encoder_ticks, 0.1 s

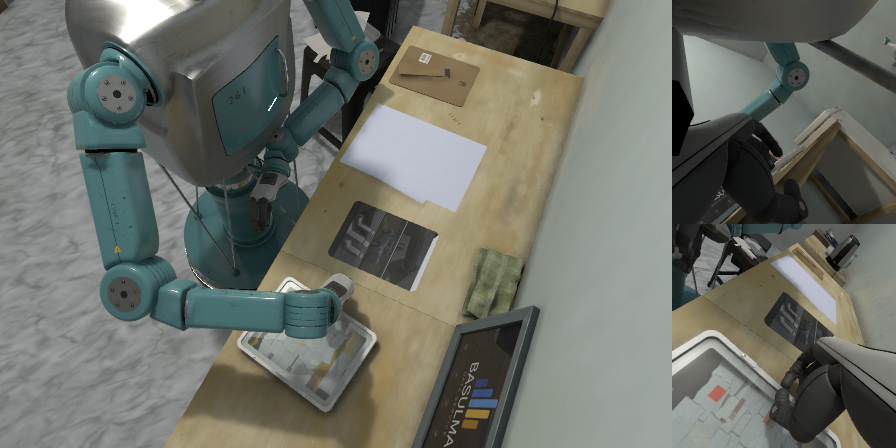R joints 49 41 -39 88 80 -82 -61, 497 -227 18, 0 -10 -100, 3 99 -10, 0, tips 18 40 106, 18 58 108, 6 44 64. L joints 35 17 -102 101 98 37 -74, 262 -167 -4, 37 -70 -61, -28 54 -79, 21, tips 17 -22 107, 17 -72 107, 6 -43 75. Torso joints 234. Camera 683 -482 942, -27 40 -88, 83 56 -1
2601,2509,1599,3054,2954,1119,1356,0,18,40,106,18,58,108,6,44,64,2449,2240,886,3192,3160,2468,1209,21,17,-22,107,17,-72,107,6,-43,75,234

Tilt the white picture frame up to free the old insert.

2598,2547,1623,3011,2989,1105,1286,0,19,47,102,20,51,104,6,45,63,2449,2240,886,3192,3160,2468,1209,21,16,-22,106,17,-72,108,6,-43,75,235
